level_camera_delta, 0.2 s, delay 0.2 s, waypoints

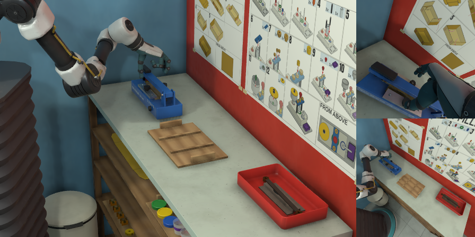R -93 735 2008, 7 99 8, 92 -9 38, 78, tips 15 0 125, 24 94 126, 6 94 126, -10 40 66, -21 39 60. Base. Camera 859, 0 42 91, 100 0 0

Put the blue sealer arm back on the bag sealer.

R480460460499500500502t500499500i500501500m500501500r500500500l500500500 B500500500
